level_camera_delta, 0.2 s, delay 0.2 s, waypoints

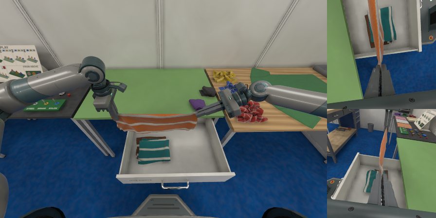R 169 455 375, -85 53 -2, -2 0 100, 3. L -233 473 369, 0 100 1, 2 1 -100, 3. Base. Head 0 48. Camera 1467, 0 75 67, 100 0 0

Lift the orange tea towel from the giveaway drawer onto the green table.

R493512469501500500497 L492512468500500500497 B500500500 E501500
